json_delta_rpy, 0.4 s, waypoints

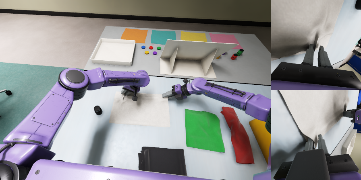R 559 -146 26, 7 71 -70, 7 70 71, 17. L 565 125 23, 9 52 -85, -2 85 52, 18. Base. Head 6 54. Camera 122 7 684, 58 6 -81, 10 -100 0

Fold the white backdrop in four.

{"right": {"position": {"x": -1.7, "y": -9.9, "z": 1.0}, "rotation": {"roll": 0.0, "pitch": 0.0, "yaw": 0.3}}, "left": {"position": {"x": -1.0, "y": 11.3, "z": 7.3}, "rotation": {"roll": -0.2, "pitch": 0.0, "yaw": 0.1}, "grip": 0.41}, "head": {"pan": 0.0, "tilt": 0.1}}
